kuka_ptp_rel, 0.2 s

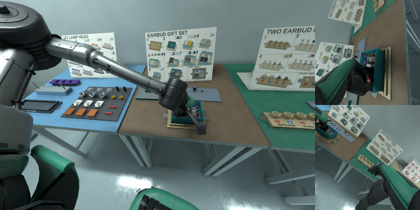R joints 92 135 -56 132 120 -68 -10, 302 -422 235, 0 0 -100, 98 21 0, 96, tips 15 -12 123, 21 106 124, 4 106 125, -13 107 122, -28 104 102. L joints 127 37 -120 129 54 -66 62, 468 78 60, 15 34 -93, -85 53 6, 6, tips 15 -31 125, 16 -61 126, 6 -44 69, -10 -40 61, -22 -40 56. Torso joints 178. Base. Camera 172 32 422, 62 30 -72, 36 -93 -8

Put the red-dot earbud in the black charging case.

L: GRIP(0.0)
L: SET_thumb({thumb_x -0.2, thumb_y 1.1, thumb_z 0.3})
L: SET_index({index_x -0.3, index_y -1.4, index_z 0.2})
